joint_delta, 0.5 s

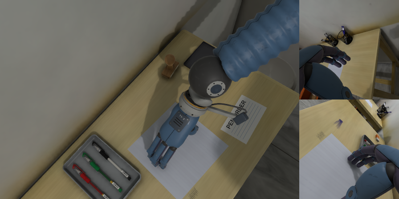R joints 55 116 -73 133 116 -26 -42, 387 -548 14, 3 1 -100, 77 64 3, 116, tips 15 -25 140, 23 109 142, 6 109 142, -11 110 137. L joints 95 27 -69 106 55 -98 70, 753 -5 240, 0 0 -100, -100 0 0, 116, tips 15 27 139, 23 -111 142, 6 -111 142, -10 -112 137. Torso joints 221. Camera 416 -374 670, 5 -44 -90, -99 8 -10

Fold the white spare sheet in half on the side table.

R497496497496498499500470t500525506i499481501m500488499r500492500 L500499500499500500500500
